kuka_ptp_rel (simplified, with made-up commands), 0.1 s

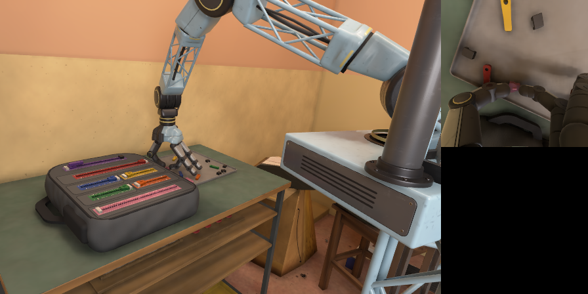R joints -42 63 -26 84 33 42 132, 743 316 734, -2 -3 -100, -63 -78 4, 14, tips 0 -20 158, 30 122 159, 0 18 161, -30 121 160. Torso joints 501. Base. Camera -307 629 1184, 85 -44 -30, -43 -90 9

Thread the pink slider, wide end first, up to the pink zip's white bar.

GRIP(0.0)
SET_index({index_x 0.0, index_y -2.6, index_z 1.6})
SET_middle({middle_x 0.0, middle_y 0.2, middle_z -1.1})
SET_ring({ring_x 0.0, ring_y -1.5, ring_z 1.4})
